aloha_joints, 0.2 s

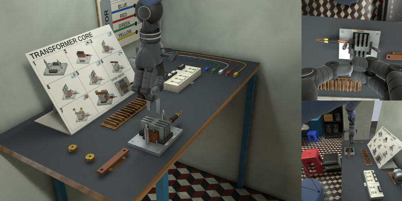R joints -9 115 3 130 -68 14 102, 499 -540 957, 1 0 -100, 84 55 0, 0, tips 0 -12 159, 15 9 160, -15 9 160. Torso joints 620. Camera 833 262 1390, -34 -82 -46, -92 40 -5
[-0.158, 2.014, 0.044, 2.261, -1.189, 0.240, 1.777, 0.00, 0.000, -0.012, 0.159, 0.015, 0.009, 0.160, -0.015, 0.009, 0.160, 0.620]

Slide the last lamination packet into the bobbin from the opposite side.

[-0.173, 2.002, 0.042, 2.262, -1.178, 0.228, 1.779, 0.00, 0.000, -0.006, 0.155, 0.015, 0.004, 0.158, -0.015, 0.005, 0.158, 0.620]
